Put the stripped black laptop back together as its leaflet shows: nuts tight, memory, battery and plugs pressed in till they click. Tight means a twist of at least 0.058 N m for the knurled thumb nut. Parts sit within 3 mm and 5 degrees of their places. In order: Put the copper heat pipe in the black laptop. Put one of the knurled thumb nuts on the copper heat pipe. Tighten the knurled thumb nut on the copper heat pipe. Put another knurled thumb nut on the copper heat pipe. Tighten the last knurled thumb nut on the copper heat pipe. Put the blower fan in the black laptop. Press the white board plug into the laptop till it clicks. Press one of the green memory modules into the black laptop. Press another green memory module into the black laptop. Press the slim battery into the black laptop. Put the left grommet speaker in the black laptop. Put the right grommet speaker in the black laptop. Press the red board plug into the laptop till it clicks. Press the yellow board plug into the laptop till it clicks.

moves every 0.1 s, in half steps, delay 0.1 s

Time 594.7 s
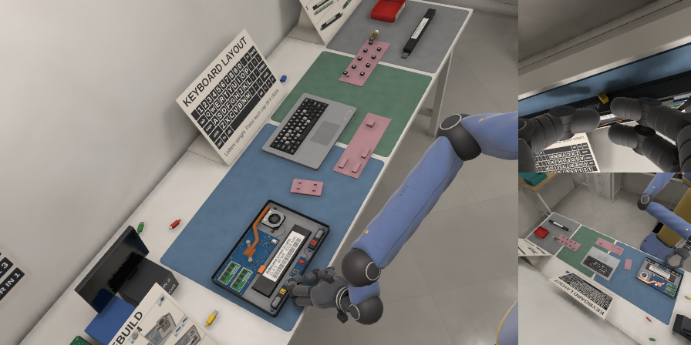C550 R490805396444558559420479444009t500484658i515515660m485515660e599731449

R497502500
R494506503
R490510504
R490510504
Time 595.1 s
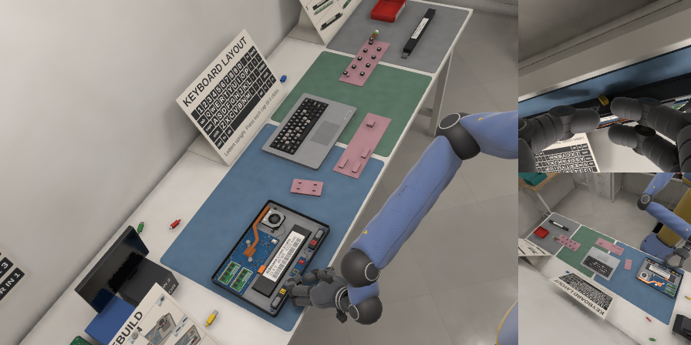C550 R489806397444558559420479444009t500484658i515515660m485515660e598730449

R490506504
R493506504
R494506506501502499500
hold
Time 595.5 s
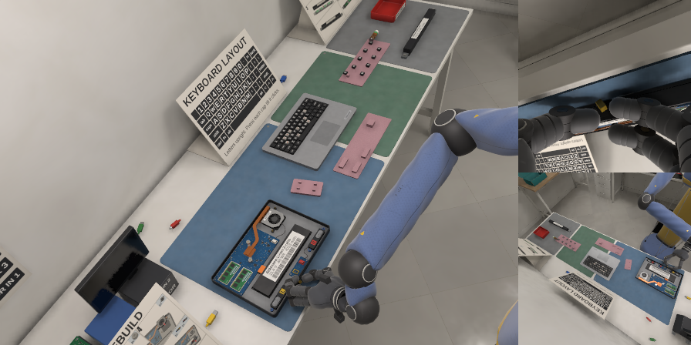C550 R488808397443558559420479444008t500484658i515514659m485515660e594727450

Ri500502502
hold
Ri500503502
R497498503i500503503
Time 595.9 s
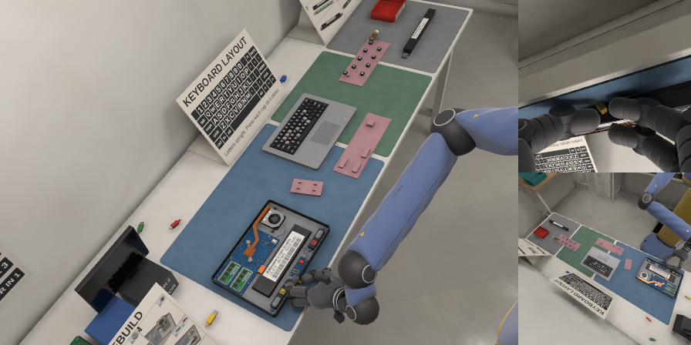C550 R488809397443558559420479444008t500484659i515513659m485515660e594726450

R500494500500502500500i500504503
R499492499
R497494503497504503500
R497498506496504504500
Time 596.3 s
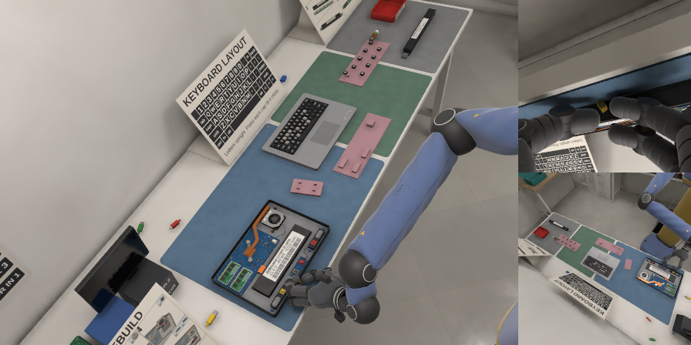C550 R488808397443558558420479444008t500484659i515514660m485515660e595727450

R494498508496504504500
R494498508496504504500i500503501
hold
R496502504500504500500
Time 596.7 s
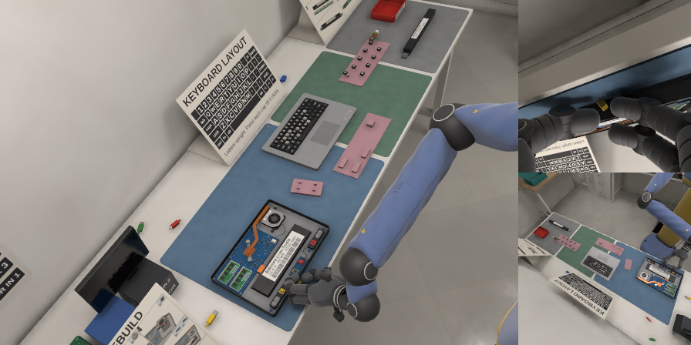C550 R488808398442558557420474445009t500484659i515515661m485515660e594724452

hold
Ri500502501
hold
Ri500501501
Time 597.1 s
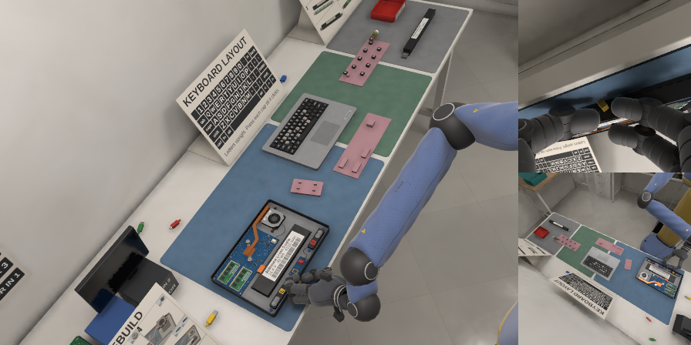C550 R488808398442558557420474446009t500484659i515516660m485515660e594723452

hold
R494500506
R493500507
R491500508
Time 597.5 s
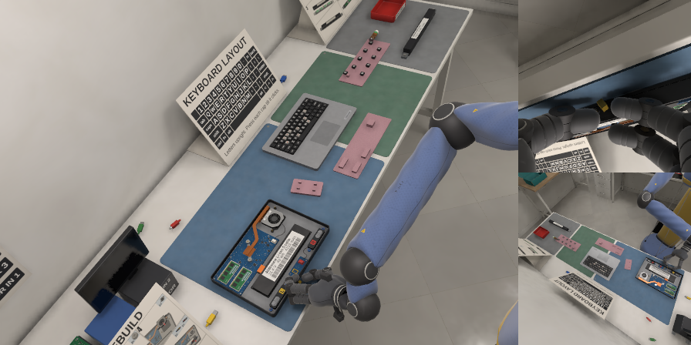C550 R488808398442558557420474446009t500484659i515515660m485515660e594723452

Ri500501502
hold
hold
hold
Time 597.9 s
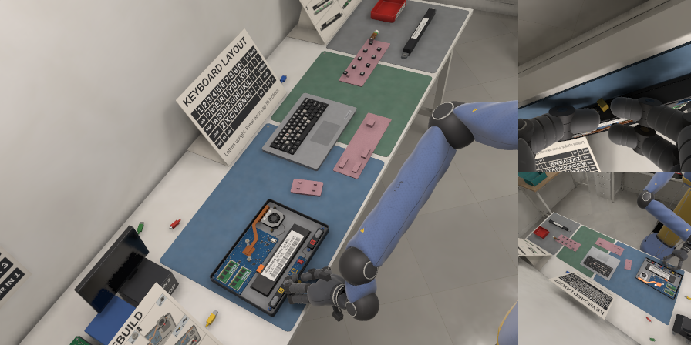C550 R487808398442558557420474446009t500484659i515515660m485515660e593723452

R499500501504500501500
R501500496506496503500
R500500494506494503500
R500500494504494501500i500499499
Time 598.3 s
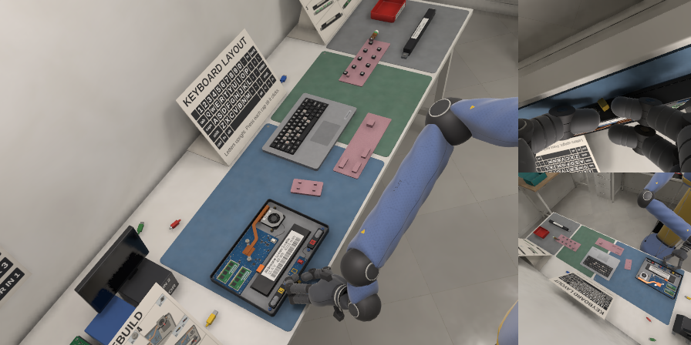C550 R487808398440556557422474443009t500484659i515516662m485515660e589717453

R500500497
R500500500
hold
hold
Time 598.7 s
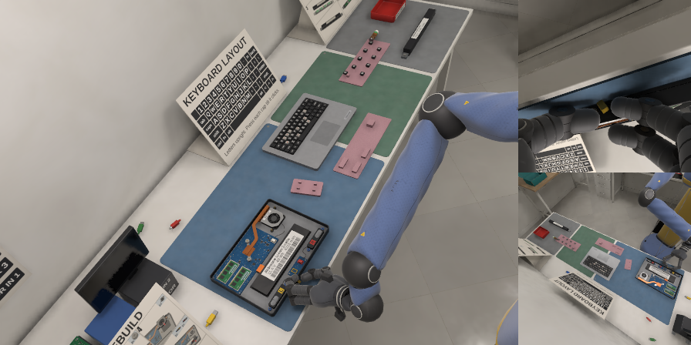C550 R487808398438555556423474441009t500484659i515515661m485515660e587715453

hold
hold
R497500497
hold
hold
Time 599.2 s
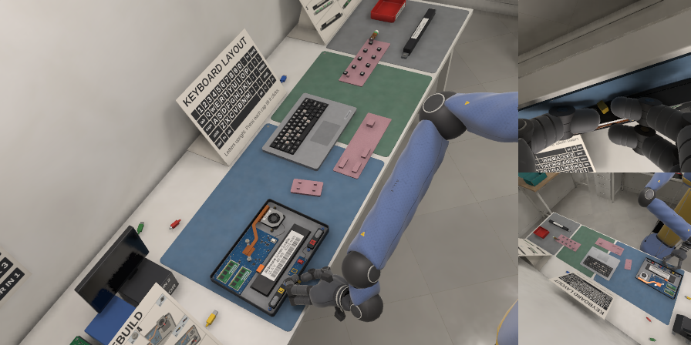C550 R487809398438555556423474441009t500484659i515515661m485515660e587715453

hold
R501496499t500505500i500494499m500495500
hold
Rm500495500
R501498499501500501500t500504500i500495500m500495500
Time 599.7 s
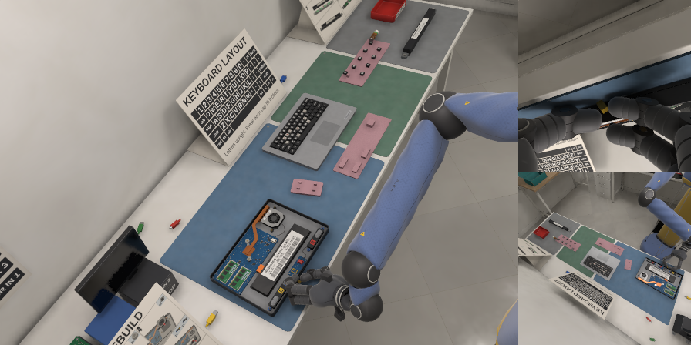C550 R487808398438555556423474441001t500487659i515511660m485511660e587715453

Rt500500499i500499499m500499499
Rt500502497i500498498m500499498
hold
Rt500504498i500497498m500498499
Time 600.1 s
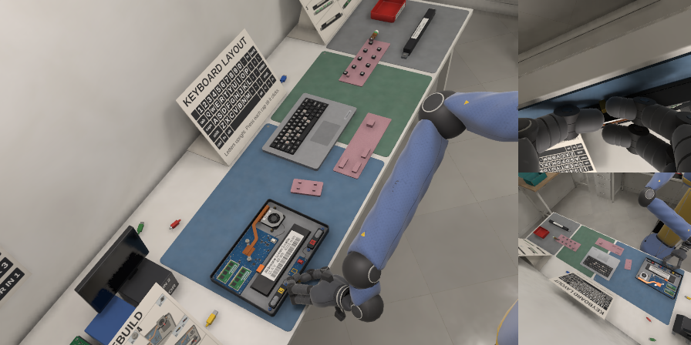C550 R487808398438554557424474441000t500488658i515511660m485508659e587714453

Ri500496499
Rt500503499
hold
R500494497i500495498
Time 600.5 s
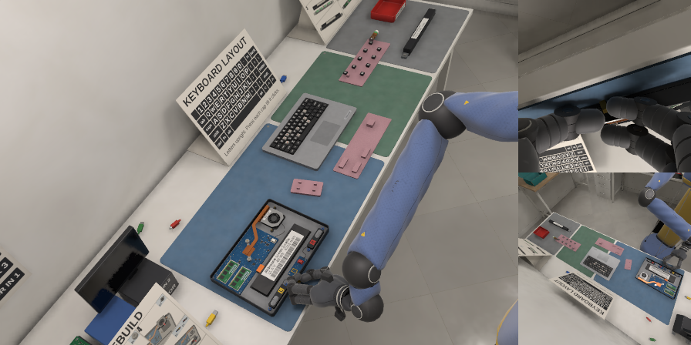C550 R487808398438554557423474441000t500488658i515511661m485507658e587714453

R500490497
R500486497
R500484497
R500482497
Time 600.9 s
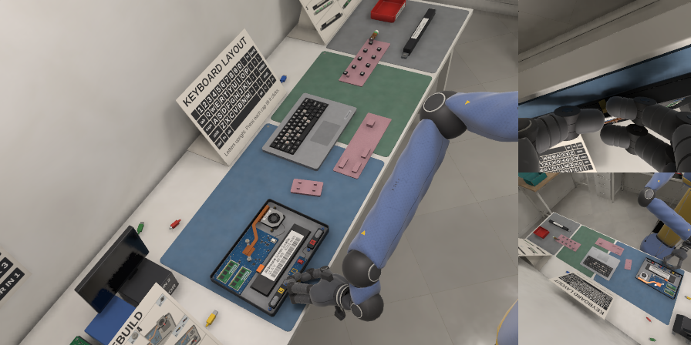C550 R487806398438554557423474441000t500488658i515511661m485507658e589715454

R500480497
R500478497
R501480499
hold
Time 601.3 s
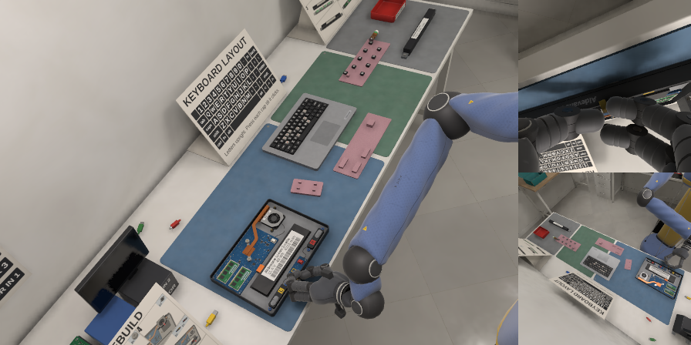C550 R487803398438554557423474441000t500488658i515511661m485507658e591717455

hold
R497498497
hold
hold
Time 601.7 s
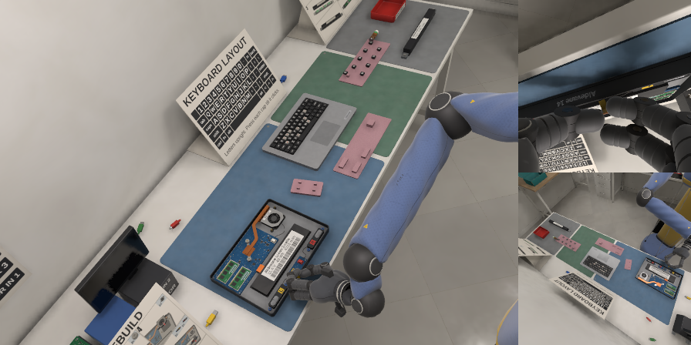C550 R487802398438554557424474441000t500488658i515511661m485507658e591717455

hold
R499496499501488496500
R494494500500478492500
R493492504500474489500
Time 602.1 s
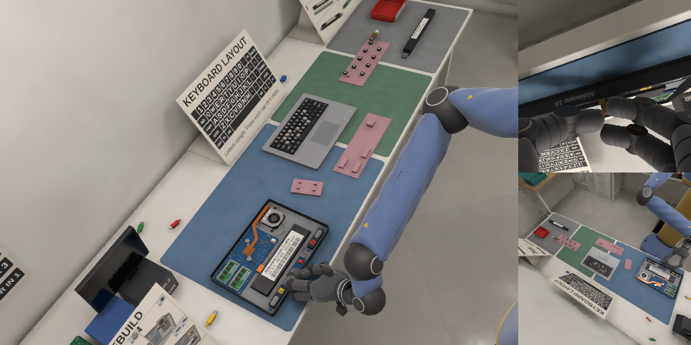C550 R487801399435555552428476435000t500488658i515511661m485507658e586707458

R496494501500472489500e442362520
R494494503500472489500
R494494503502472487500
R494492503503472489500e456378492
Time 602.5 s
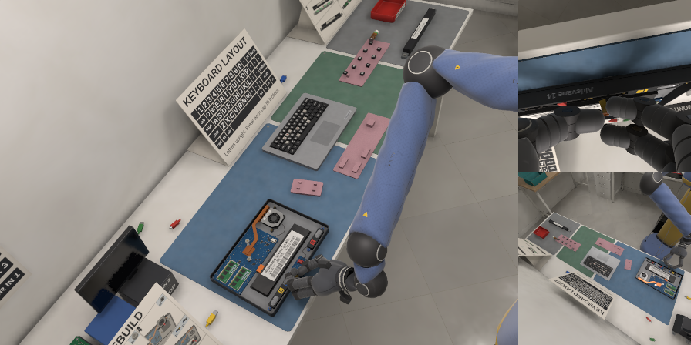C550 R485801399430560539442483421000t500488658i515511661m485507658e573677459

R494492503503472489500e476402498
R496494504503472489500e487420501
R496494504503472489500t500503499i500495497e494432506
R494492506504472490500e503444511
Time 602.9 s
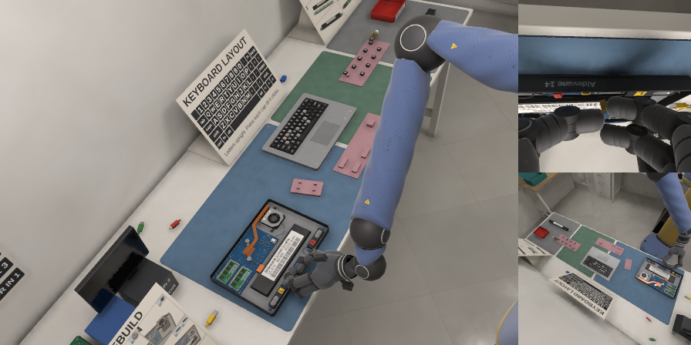C550 R485800400428563528456489411000t500488658i515511661m485507658e569663458

R493492504506470492500e512458519
R494494503506470492500e518470521
R494494503504472493500e522480523
R494494503506472494500e525486526
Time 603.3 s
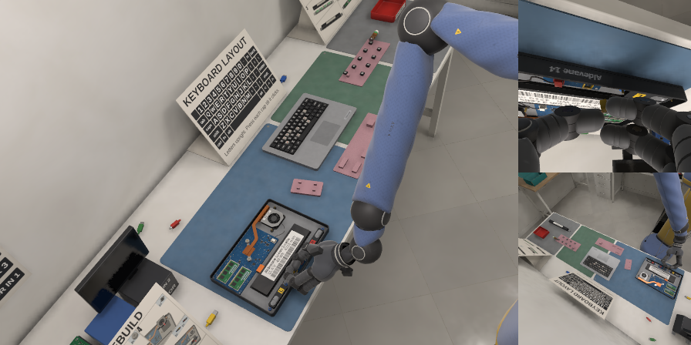C550 R483799401428568514478496403000t500488659i515511661m485507658e572653462

R496496504509472494500e529498527
R494496503509472494500e531500529
R493496504509472494500e531504526
R493496504507472496500e531506526
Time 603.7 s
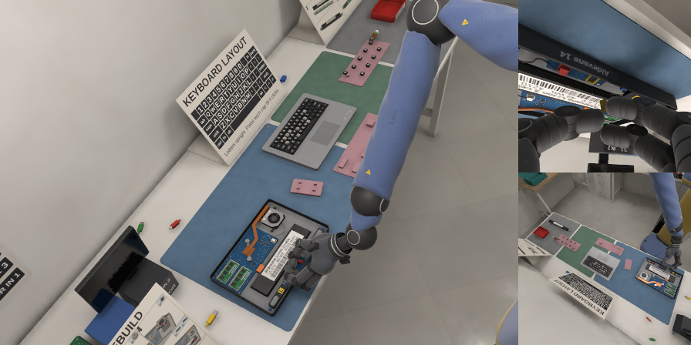C550 R482799402429570504496502400000t500488659i515511661m485507658e576653466

R493496501509472497500e529508525
R496500501510472496500e535518527
R493496504509474497500e531514523
R494502503509474497500e528518520
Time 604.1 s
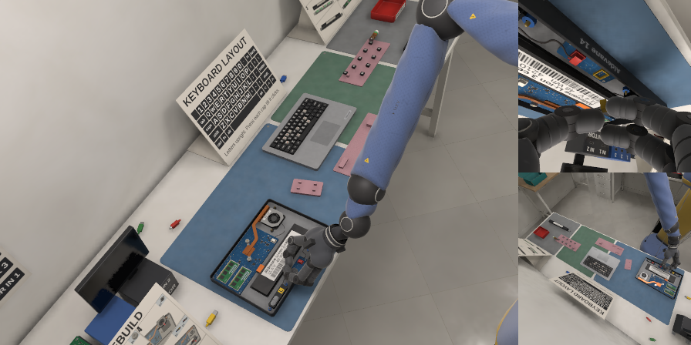C550 R481799403431572493520510402000t500488659i515510661m485507658e584655473

R493500501510472499500e531524520
R493498504510472499500e531520520
R494500503510472499500e528522517
R494500503508472500500e527522516
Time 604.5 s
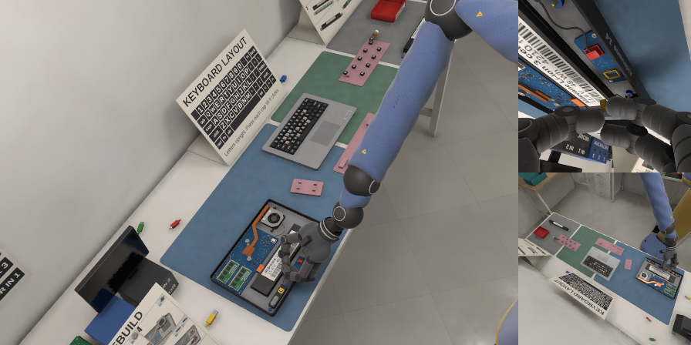C550 R479800404434574484540517410000t500488659i515510661m485507658e590659477

R494498503510474502500e525522515
R494500503510474502500e522526512
R493498501510474502500e522524512
R493498501510472502500e525528512
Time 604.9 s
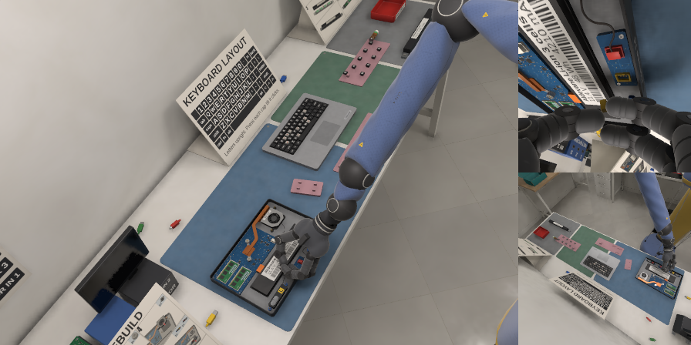C550 R478800404438574476557523422000t500488659i515510661m485507658e595663480

R493500501508472503500e524528510
R494500506508474506500e518524507
R494500503508474506500e517524506
R493498501510472504500e507514502
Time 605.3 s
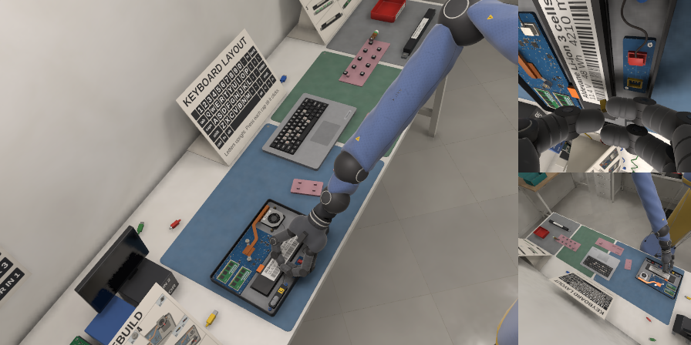C550 R477800405441574468571530437000t500488659i515510660m485507658e600668482

R491498503510472504500e501512499
R491500503508474506500e506518500
R494500503506476506500e503510500
R497500503504480504500
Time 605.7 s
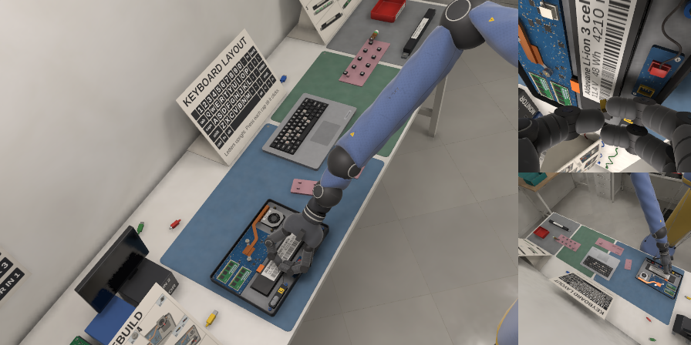C550 R475800406445574461581537455000t500488659i515510660m485507658e600670482

R497498500503486503500
hold
hold
hold
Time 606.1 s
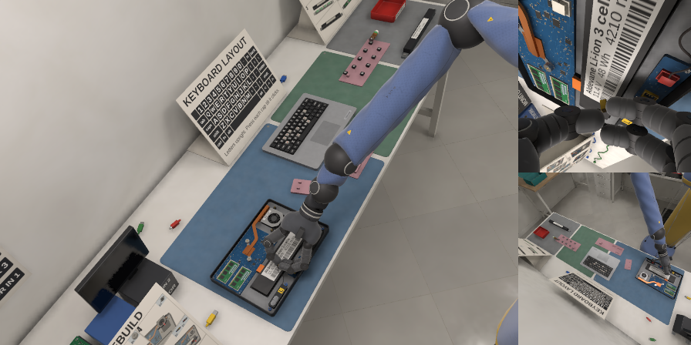C550 R475800406446574459583538460000t500488659i515510660m485507658e599669481

R501500496506504506500
R503502494510506510500
R504502493510508513500
R504500493510508513500
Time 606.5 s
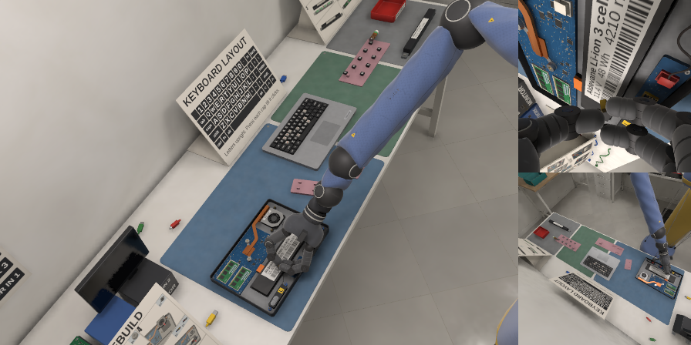C550 R475801406440572465579546459000t500488659i515510660m485507658e601671482

R503502494510508513500
R503500494510508510500
R501500496506506506500
hold
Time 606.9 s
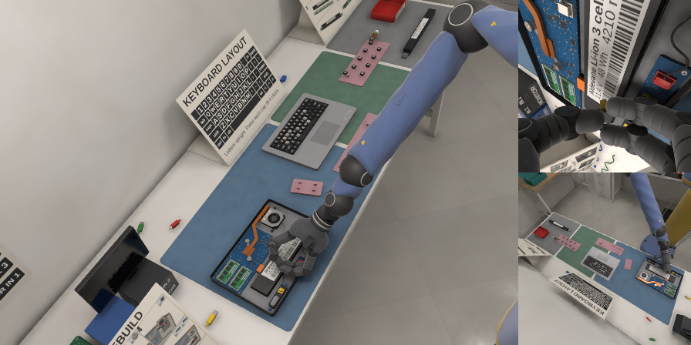C550 R476801405434569472574554459000t500488659i515510660m485507658e603674483

hold
R500498497
Ri500496498
Rt500501499i500499499
Rt500499500i500501500m500501500
Rt500497500i500502500m500503500
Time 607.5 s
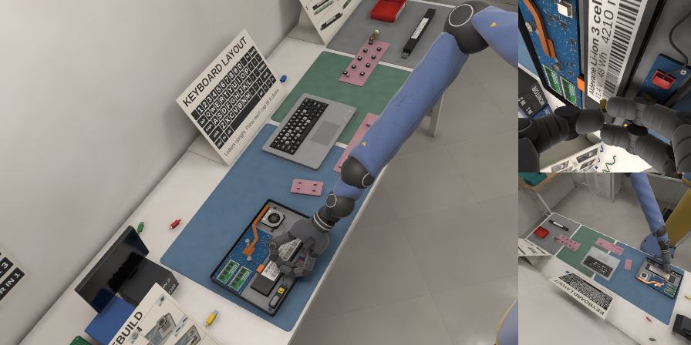C550 R476801405433569472573554458000t500488659i515511661m485507658e603674483

Rt500496500i500504500m500504500
Rt500495500i500505500m500507501
Ri500505500m500507502
Ri500505500
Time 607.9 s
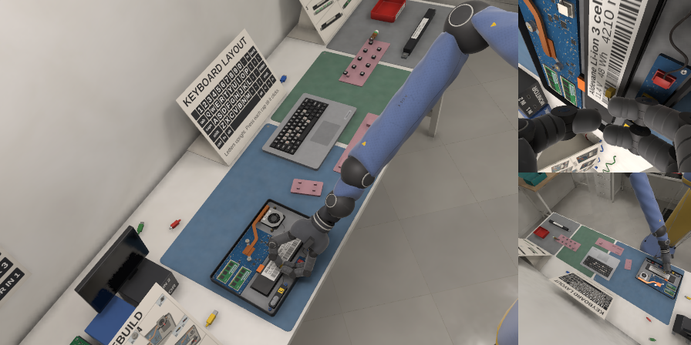C550 R476801405433569472573554458005t500484659i515513660m485510658e603674483

hold
Ri500505501
hold
Ri500505502
hold
Ri500505502
hold
Ri500505502
hold
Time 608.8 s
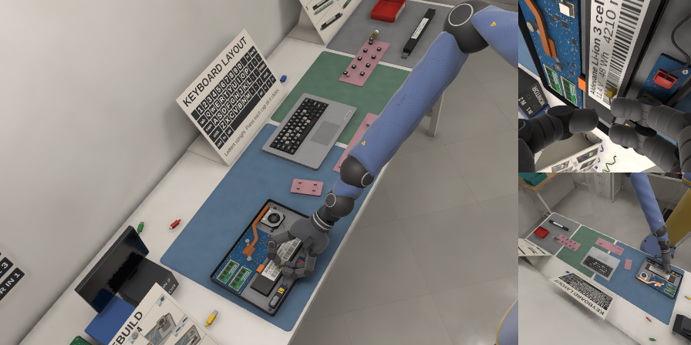C550 R476801405434569472574553458011t500482659i515515659m485515660e603674483

Ri500506502
hold
Ri500506503
R503496497503500494500
R504492499507502485500
R500496500510502476500
R497500500513502471500i500500499
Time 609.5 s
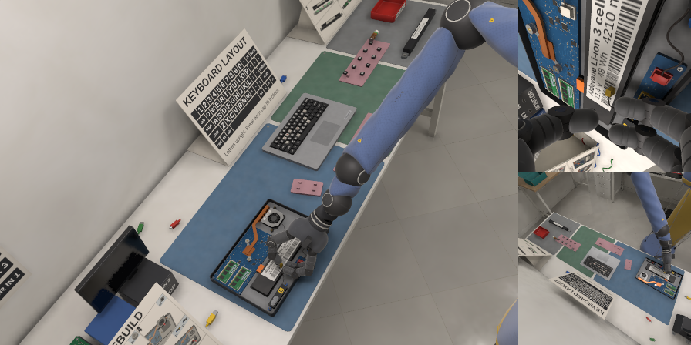C550 R477800406441577476579547460013t500482659i515520662m485516660e597668480

R494500500513502468500i500496498e421442456
R494500500513504465500
R494500503515504463500
R496500501515502463500
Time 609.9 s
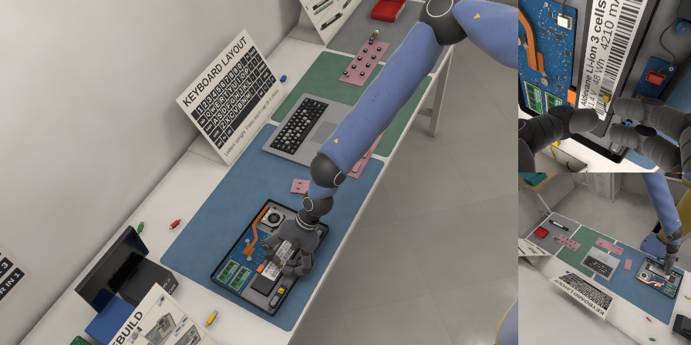C550 R476802407458589484586533462012t500482659i515517660m485516660e586659473

R496502501513502465500
R493502501513504465500i500499500e429498432
R493502501515504463500e436518431
R496502501515502466500
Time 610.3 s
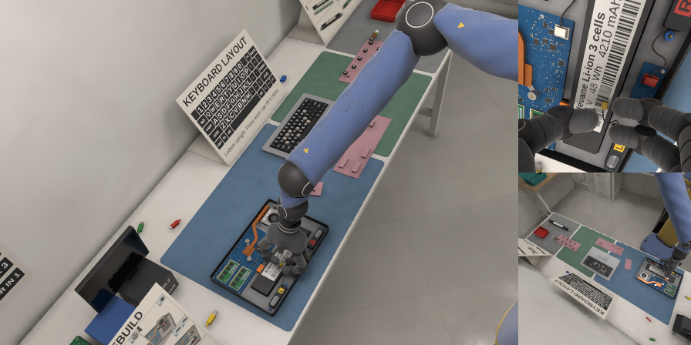C550 R476803408485599494592511463011t500482659i515516660m485516660e567656457

R497502500510502473500e447512437
R497500497509502480500e460520450
hold
hold
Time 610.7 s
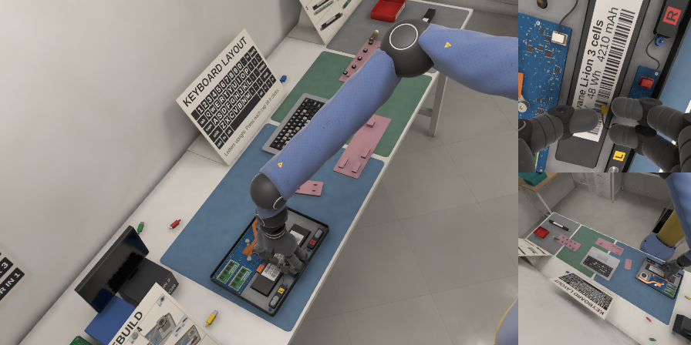C550 R476804409500600500593500462011t500482659i515516660m485516660e560658448

R501498501501500499500
hold
R501498499
hold
hold
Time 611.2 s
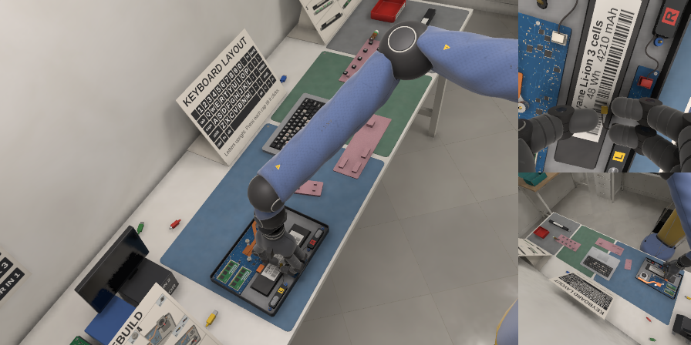C550 R476804409500600500593500462011t500482659i515516660m485516660e559658447

hold
R501496499
hold
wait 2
R504502501500504500500
